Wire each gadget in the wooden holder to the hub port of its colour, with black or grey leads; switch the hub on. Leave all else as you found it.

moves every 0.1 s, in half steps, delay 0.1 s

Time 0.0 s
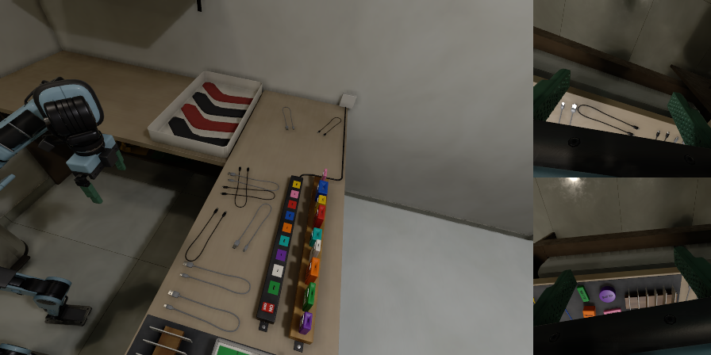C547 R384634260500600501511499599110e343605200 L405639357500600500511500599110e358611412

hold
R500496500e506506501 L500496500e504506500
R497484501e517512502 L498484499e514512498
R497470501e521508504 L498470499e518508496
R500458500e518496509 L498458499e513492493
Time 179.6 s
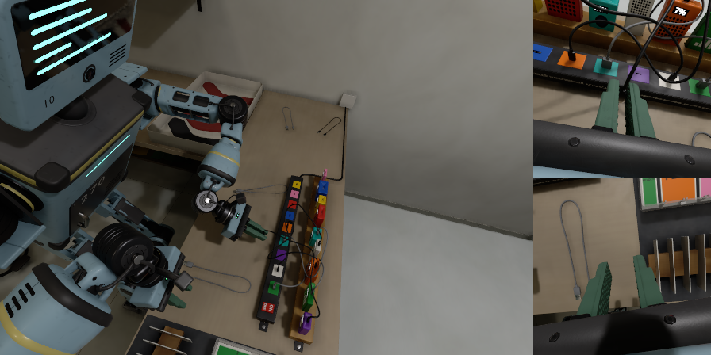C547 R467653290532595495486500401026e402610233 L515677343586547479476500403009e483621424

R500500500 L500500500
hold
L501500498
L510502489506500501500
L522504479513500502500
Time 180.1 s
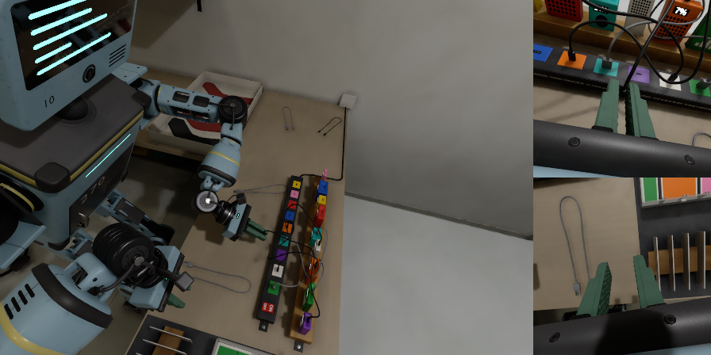C547 R467653290531595496486500401026e402610233 L516677343586548480476502403009e483621423

L537508467521500504500
L546510458527500505500
L543512463521500504500
L534512477513502502500
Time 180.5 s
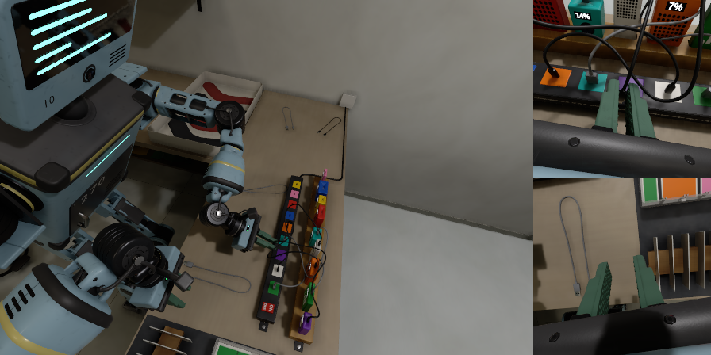C547 R467653290531595496486500401026e402610233 L525679335584552488476517404009e481621412

L521512488
L513508496
L508508497500500500500
L508508497
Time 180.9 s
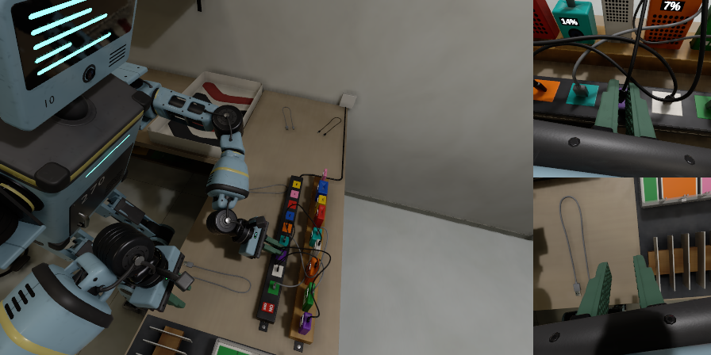C547 R467653290531595496486500401026e402610233 L529681333584553489475519405009e480622410

L506508496
L507508499
L506506501
L504502500
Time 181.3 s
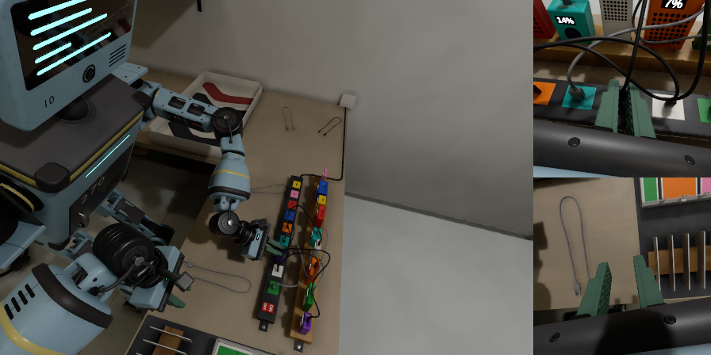C547 R467653290531595496486500401026e402610233 L530682333584553489475519405009e480623409

L505502498
L506502496
L503502495499500497500
L500502491498500495500
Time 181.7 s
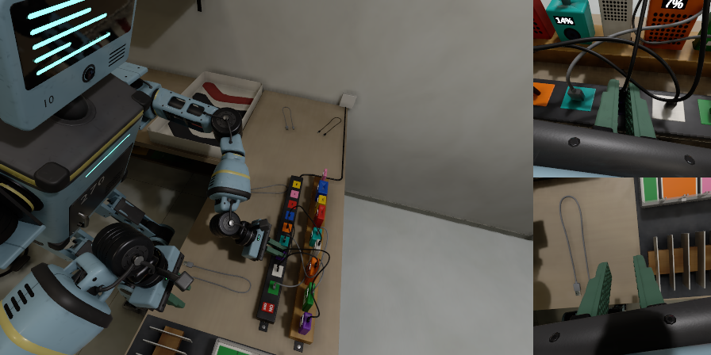C547 R467653290531595496486500401026e402610233 L531683332584553489475519405009e480624409

L496500489497502492500
L494500490496502494500
L496502496487502498500
L496504498478502504500
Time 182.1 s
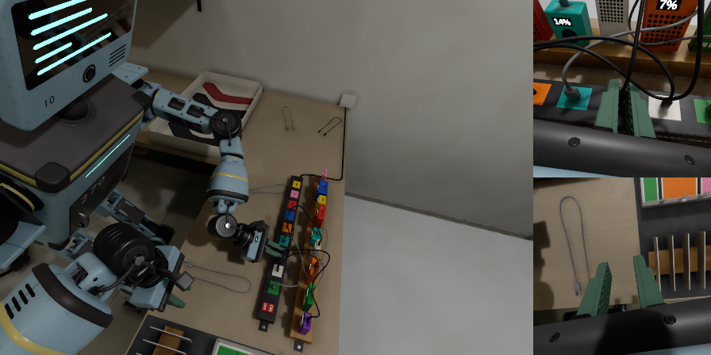C547 R467653290531595496486500401026e402610233 L530683332586549487476516404009e480625409

L496504500474502507500
L497508501476502508500e507504526
L497514501486500511500e504502518
L497520501498500513500
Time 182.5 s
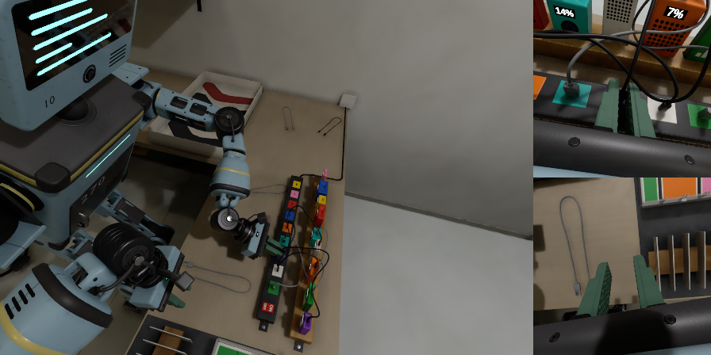C547 R467653290531595496486500401026e402610233 L530683332584550478475500403009e481626415

L499528502504500515500
L499532502504500518500
hold
hold
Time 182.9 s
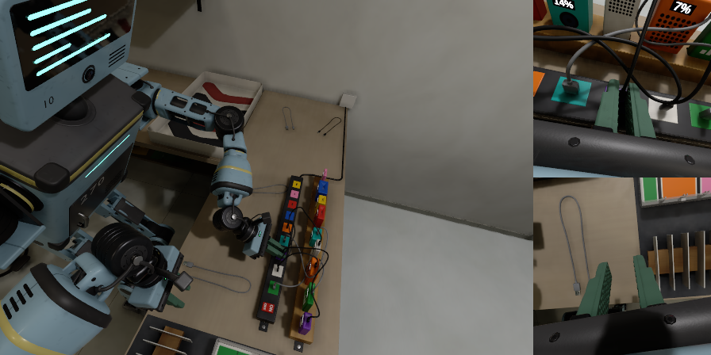C547 R467653290531595496486500401026e402610233 L530684332581555479475499403009e481625415

L496526503500502496500
L496524503496502485500
L496524503495500479500
L495522502495500479500
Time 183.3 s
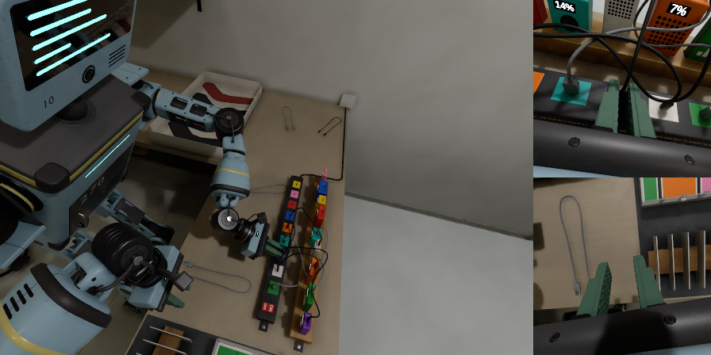C547 R467653290531595496486500401026e402610233 L530684332587543477475499403010e481628415

L496524503498500490500
hold
hold
hold
L497518501501500503500
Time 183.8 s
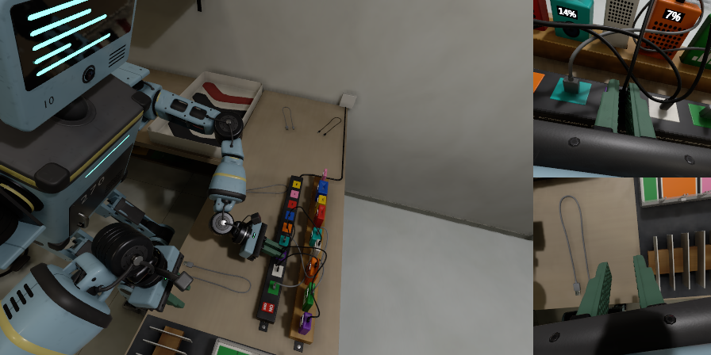C547 R467653290531595496486500401026e402610233 L530684333590537476475499403009e480630414

L497514501501500503517
L500508500501500503500
L500500500500500500500
L498498508
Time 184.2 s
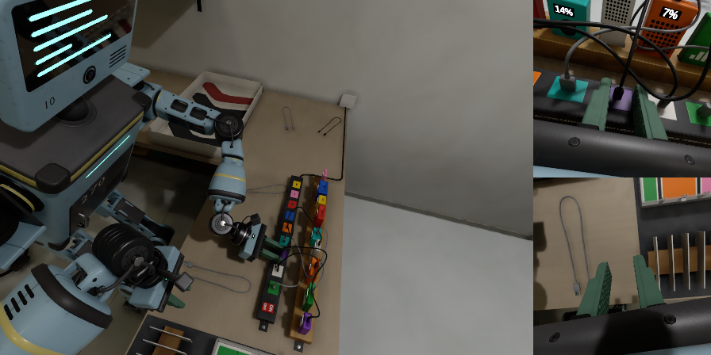C547 R467653290531595496486500401026e402611233 L530684332590537476475499403026e480630414

L488494505
L472486506
L459480511
L448466514e506474514
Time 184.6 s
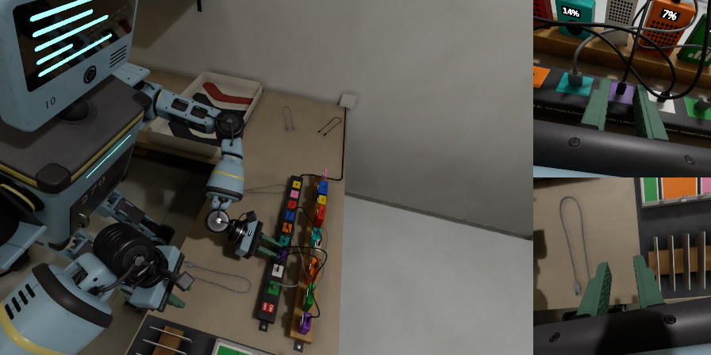C547 R467653290531595496486500401026e402610233 L524681334590537476475499403026e481629416

R498500499499502502495 L444454519501500503500e507464517
R490502497501502507500 L449450535503500508500e510458534
R484504496503502513500 L455452554505502516500
R474506494504502520500 L464460576509502527500
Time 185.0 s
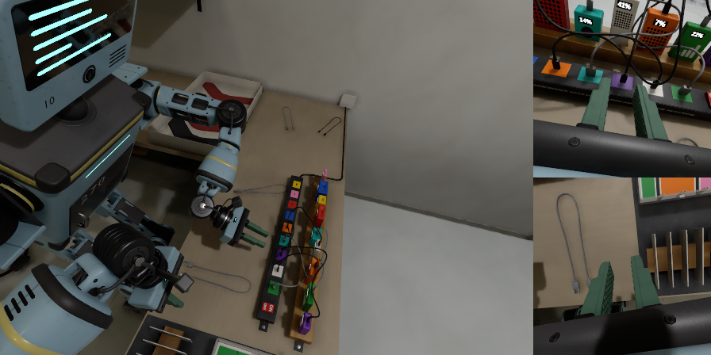C547 R465654290526596496485500401021e402610233 L512671341587543476474499403026e483620424

R466508492504504527500 L471468593512502535500
R462508490507504530500 L476474602512504538500
R461508489507504530500 L476474602512504538500
R462506487505506530500 L475474604513502540500
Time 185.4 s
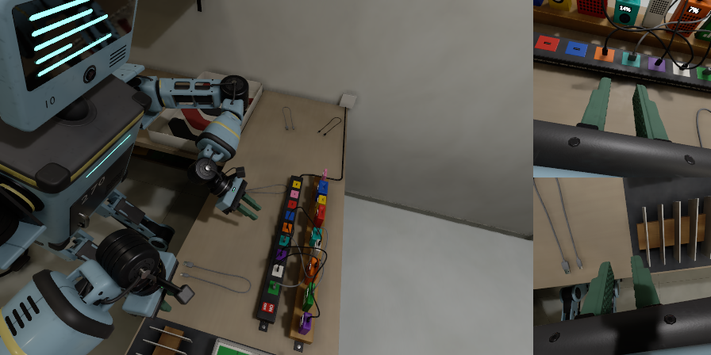C547 R457655288505600500482501402021e401611232 L506664362572566479471500404026e482610447

R463506488505506530500 L472472605513502540500e467452606
R462506490505504530500 L471472602513504540500
R462506490505504530500 L471472602512504539500
R464506491505504530500 L470472599512504538500
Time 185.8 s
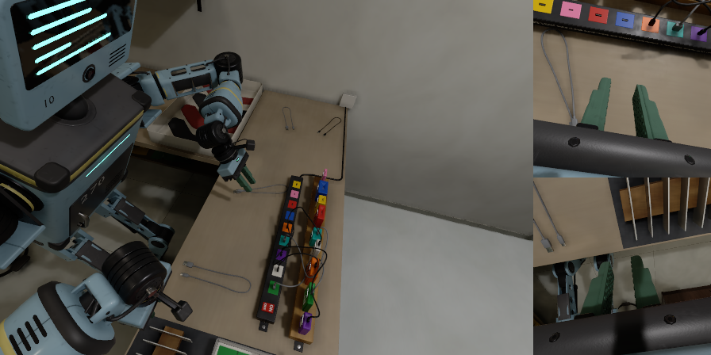C547 R449656285483598504478501402021e401612232 L500658385550585484469501405026e473602470

R466504492506504528500 L473472594512504535500
R472504493504502522500e498498499 L479478572508502529500
R483502494502502514500 L488486546506500519500
L495492522504500511500
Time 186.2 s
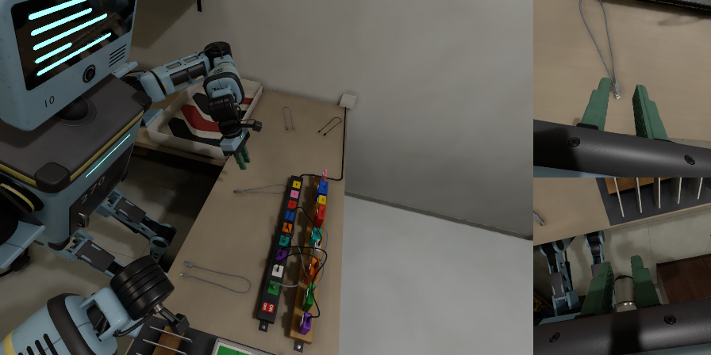C547 R443657283467594508476500403021e400612232 L495653401531594489466500406026e465600482

hold
hold
hold
B500502500
B500506500
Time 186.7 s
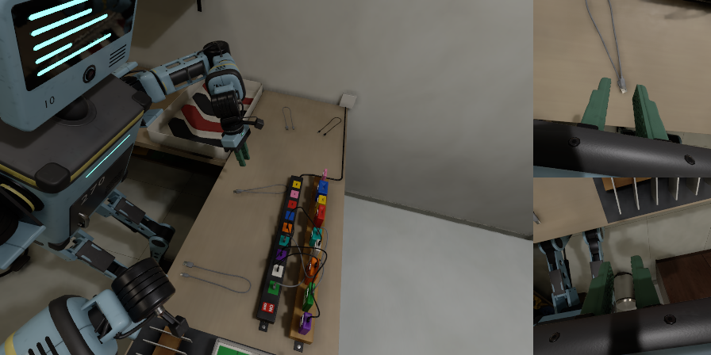C547 R443657283467594508476500403021e401612232 L495653401530595489466500406026e464600483

B500513500
B500519500
L500502504 B500525499
B500529499
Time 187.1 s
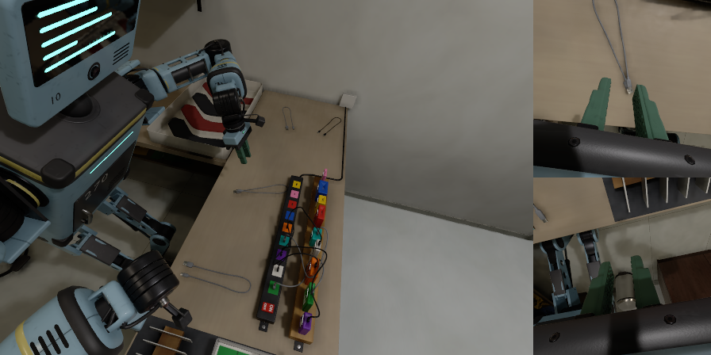C547 R445657289467594508476500403021e402612240 L496653407530595489466500406026e466600490

B500533499
B500534499
B500533499
B500532499
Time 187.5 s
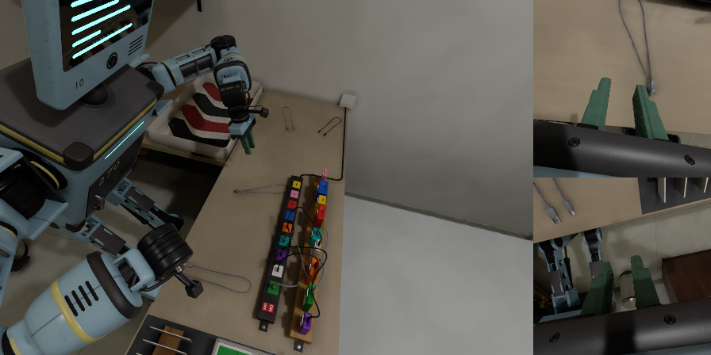C547 R448657303467594508475500403021e405612254 L500653421529595489466500406026e470600504

B500530500
B500526500
B500521499
B500515499
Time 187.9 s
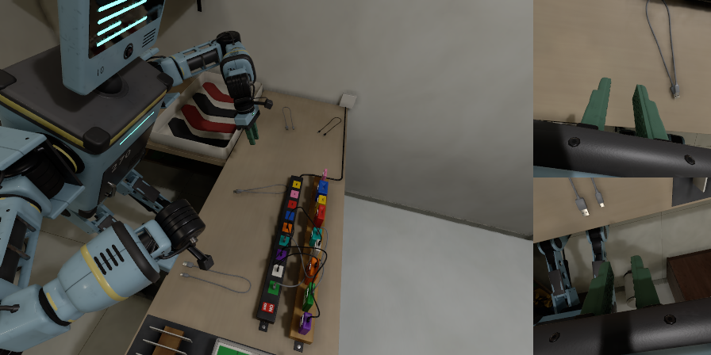C547 R451657316467594508475500403021e408612265 L503653433529595489466500406026e473600515

B500508500
hold
hold
R499512497 B500500500
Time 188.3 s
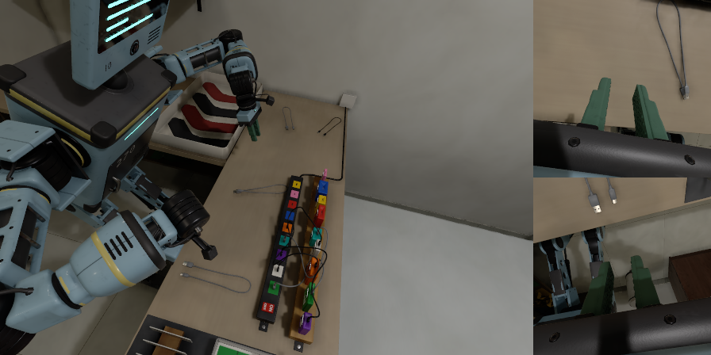C547 R451657318467594508475500403021e408612267 L504653436529595489466500406026e474600517

R500524500
R499544502
R500562500
R499570497
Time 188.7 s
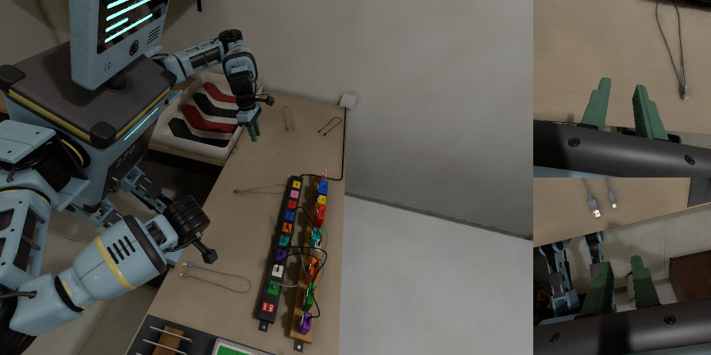C547 R451664318467594508475500403021e408616267 L504653436529595489466500406026e474600517

R501566498
R500550500500498500500
R500532500
R500514500e500500500
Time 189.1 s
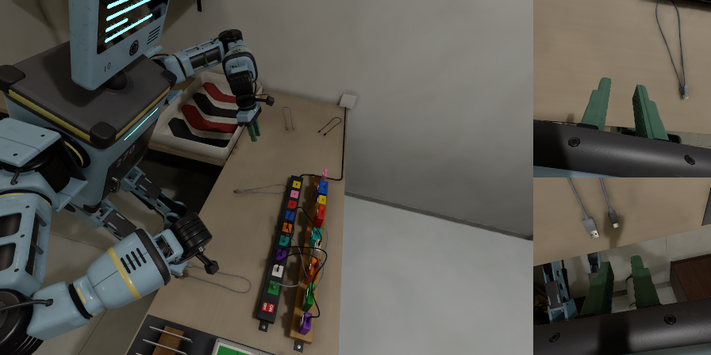C547 R451677318466594508476500403021e409620267 L504653436529595489466500406026e474600517

Re500494500
R500500500
hold
R501502498
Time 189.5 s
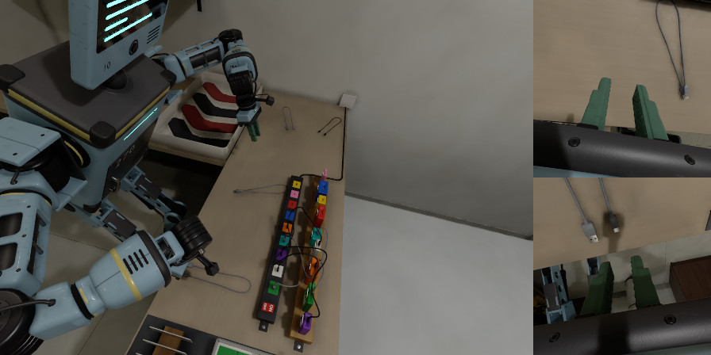C547 R451678318467594508476500403021e409620267 L504653436529595489466500406026e474600517

R505508498
R513516497
R520530496500498500500
R525540495
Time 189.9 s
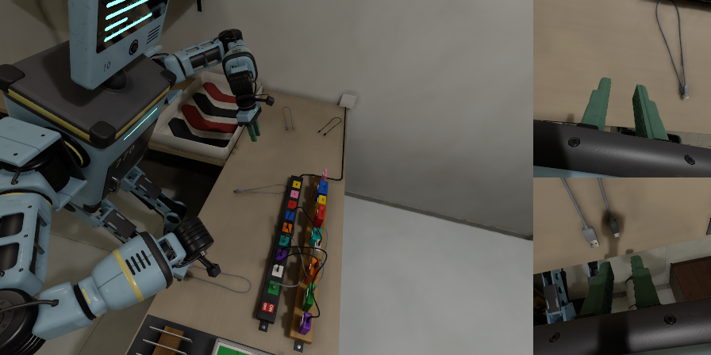C547 R453681317467594508476500403021e410621268 L504653436529595489466500406026e474600517

R525542495501498498500
R518536496
R510528498500498500500
R503524499
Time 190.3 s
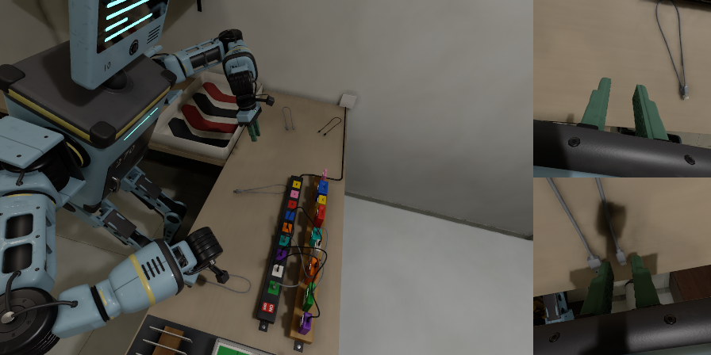C547 R458689316467594508478500403021e414625270 L504653436529595489466500406026e474600517

R500518500
R500510500
hold
hold
